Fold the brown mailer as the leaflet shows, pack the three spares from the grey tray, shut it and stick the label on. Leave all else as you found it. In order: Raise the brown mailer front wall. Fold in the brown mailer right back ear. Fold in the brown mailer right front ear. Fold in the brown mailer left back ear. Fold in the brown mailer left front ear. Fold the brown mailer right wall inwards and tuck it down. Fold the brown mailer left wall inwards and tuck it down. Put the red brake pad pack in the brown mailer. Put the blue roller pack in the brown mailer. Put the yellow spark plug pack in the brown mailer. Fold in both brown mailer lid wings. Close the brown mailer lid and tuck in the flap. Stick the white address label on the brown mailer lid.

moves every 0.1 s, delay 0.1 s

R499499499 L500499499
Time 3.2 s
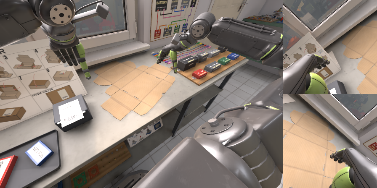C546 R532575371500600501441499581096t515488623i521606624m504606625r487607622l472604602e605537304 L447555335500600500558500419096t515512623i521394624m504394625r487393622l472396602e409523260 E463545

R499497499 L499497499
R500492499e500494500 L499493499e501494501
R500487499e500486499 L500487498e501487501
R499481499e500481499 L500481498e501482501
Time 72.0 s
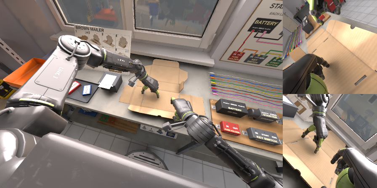C555 R539628314498595530495470595040t516509617i515585618m506544575r490540567l478539560e601613232 L515647351501600500407501537065t517509623i516403626m506456574r490460566l478461560e442556331 E516554

R480500502e484508510
Re495503503 Lt502498500
Lt501498500
Li500502500
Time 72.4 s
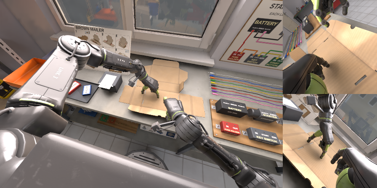C555 R532628315499595531495469595041t515508617i515585618m506544575r490540567l478539560e593617237 L515648351501600500407501537065t517510623i516403626m506456574r490460566l478461560e443556330 E516554

Lt502498501
hold
hold
R501500500 Li500503501
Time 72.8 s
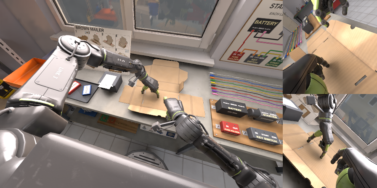C555 R532628315499595531495469595041t515508617i515585618m506544575r490540567l478539560e593617237 L515647351501600500407501537066t517510623i516403626m506456574r490460566l478461560e442556331 E516554

Lt501498500
hold
hold
Lt502498500
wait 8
R497501497501502500500 L499511498
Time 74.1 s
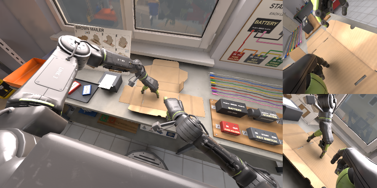C555 R532628315499595531495469595041t515508617i515585618m506544575r490540567l478539560e594617237 L515648351501600499407501537065t517510622i515403626m506456574r490460566l478461560e442556331 E516554

R495503493501504500500 L499512497
R494504492501505500500 L499513496t501498500
R494504493501505500500 L500513495500501502500i501502500
R495507493501504500500 L501513494500503502500
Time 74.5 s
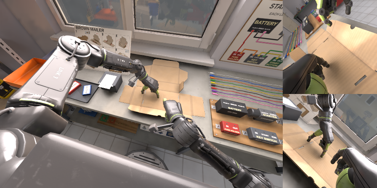C555 R531629313500595532499468595041t515508617i515585618m506544575r490540567l478539560e590620235 L516648351502600500407502537066t517510622i515403626m506456574r490460566l478461560e443556331 E516554

R496511493 L503513492500504502500
R497513494500499500500 L503513491500504502500
R498514496499498500500 L503513490499504503500i503501501
R499514496499497500500 L503513490499504503500i504500501
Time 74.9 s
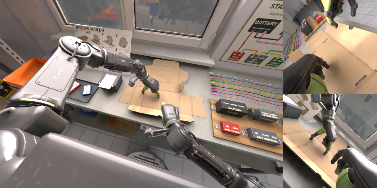C555 R529634310501595533502467595041t515508617i515585618m506544575r490540567l478539560e588622231 L517648350503600500409502540066t519512622i513406626m506456574r490460566l478461560e443556330 E516554

R500513496499496500500 L501513492i504501501
R500508498
Li504502501
Lt500497501
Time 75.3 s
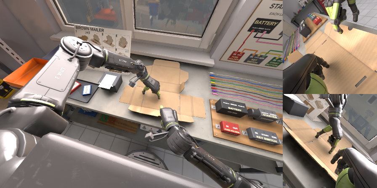C555 R528639308500595531498469595041t515508617i515585618m506544575r490540567l478539560e590621229 L517648349502600500410502543066t518511622i514404626m506456574r490460566l478461560e444556331 E516554

hold
Li505502501
hold
L499513494t499497501
Li505501501
Lt499497500
hold
R502503505500497501500 Lt498497500i505500500
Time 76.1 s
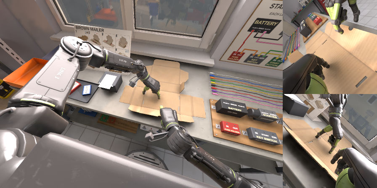C555 R528639308500595531498469595041t515508617i515585618m506544575r490540567l478539560e590621228 L518647349502600500409502542066t519511623i515405626m506456574r490460566l478461560e444556331 E516554

R506509514500493501500e516490508 Lt500497501i505499500
R509510519500494501500 Lt499497501
R507506518 Li504499500
R505501515
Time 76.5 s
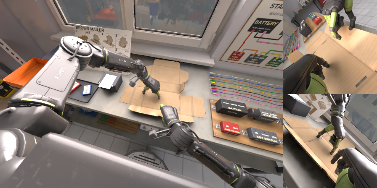C555 R530642313497595531492469595041t515508617i515585618m506544575r490540567l478539560e594618231 L517647349502600500409502542066t518511622i516404626m506456574r490460566l478461560e444556331 E516554

R504496512500502500500
R503491509501505500500 Lt498497500
R503488507501506500500
R504486507502507500500
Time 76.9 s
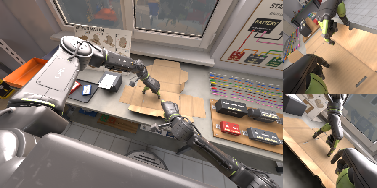C555 R531641319498595532495468595041t515508617i515585618m506544575r490540567l478539560e593618234 L517647349502600500409502542066t518511623i516404626m506456574r490460566l478461560e444556331 E516554

R504485509502508500500
R505485510501508500500
R505485512499508500500t500501500 Li503500501
R506487514497508500500 Li503501501
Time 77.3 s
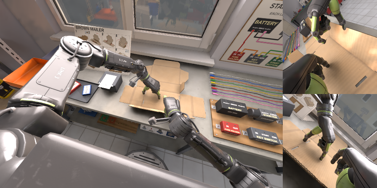C555 R533635323501594534506466594042t515507617i515585618m506544575r490540567l478539560e589620238 L517647349502600500409502542066t518511622i516404626m506456574r490460566l478461560e444556331 E516554

R506491517496508500500e490497521
R507495518496508500500 Li504500500
R507499519496508501500t499502500
R506501515497507501500t499503500 Li504499500
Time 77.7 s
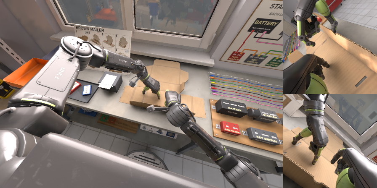C555 R536631329505596528517471594043t515507618i515585618m506544575r490540567l478539560e584619246 L517648349502600500409502542066t518511622i516404626m506456574r490460566l478461560e444556331 E516554

Lt498497500
hold
hold
Rt500503499 Lt497497501
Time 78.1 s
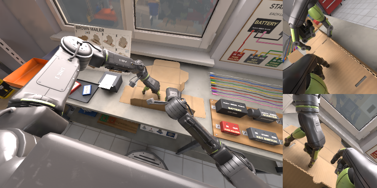C555 R538632333506597525524474594042t515507618i515585618m506544575r490540567l478539560e582619249 L517648349502600500409502542066t518511622i516403626m506456574r490460566l478461560e444556331 E516554

hold
Rt499504498
Rt499504499
hold
R501500501 Li503500500
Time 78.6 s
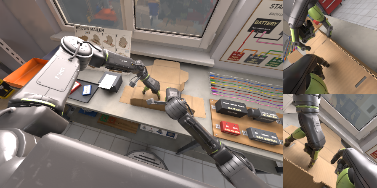C555 R538632333506597525524474594041t515509617i515585618m506544575r490540567l478539560e582619250 L517648349502600500409502542067t517511622i516402626m506456574r490460566l478461560e444556331 E516554

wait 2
Rt500502499 Lt497497500
Li502502501
hold
R503502505499501500500 Li502503501
R505505511497503501500t500501500
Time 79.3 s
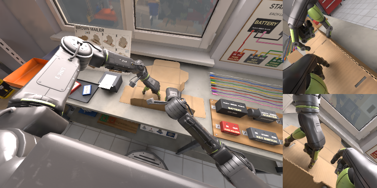C555 R538632333506597525524474594041t515509617i515585618m506544575r490540567l478539560e582619250 L517648349502600500409502542067t517511622i516402626m506456574r490460566l478461560e444556331 E516554

R505507513496502501500
R504508512496501501500t499501500
R504508511496500501500 Li502503501
R503509509496500501500
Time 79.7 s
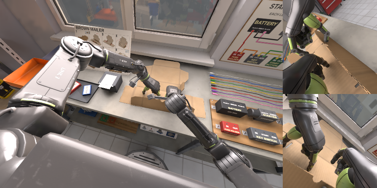C555 R539634338505598520527480594041t515509617i515585618m506544575r490540567l478539560e580618253 L517648348502600500409502542067t517511622i516403626m506456574r490460566l478461560e444556331 E516554

R503508507
R502506504499500500500t499501500
R502504502499500500500
hold
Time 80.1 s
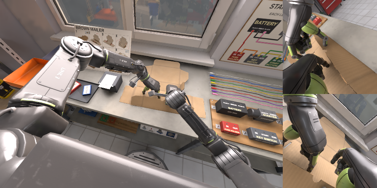C555 R540637341504599516527484595041t515508617i515585618m506544575r490540567l478539560e579618255 L517648349502600500409502542067t517511622i515403626m506456574r490460566l478461560e444556331 E516554

R501501498501500500500
R501497494503500499500
R499493489505499498500 Li503503501
R498491485507499498500t500501500
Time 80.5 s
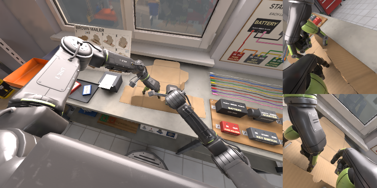C555 R540636340504599516527483595041t515508617i515585618m506544575r490540567l478539560e579618255 L518648348502600500409502542067t517511622i515403626m506456574r490460566l478461560e444556331 E516554

R496491480507496499500e510503486
R494492477506492499500e515502484
R493497477506490499500e515502481 Lt497496501
R493503477505490499500e515501477
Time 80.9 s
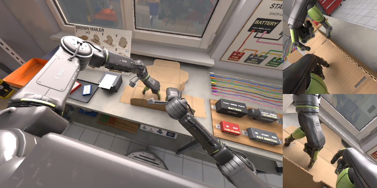C555 R537631332505596526521473594041t515509617i515585618m506544575r490540567l478539560e583619249 L517647348502600500409502542067t517511622i515403626m506456574r490460566l478461560e444556331 E516554

R505511477504489500500e525497470
R521518477502489500500t500499500e539489462
R535517481501492501500e543481463
R542511487500496501500e541476469 Li503502501
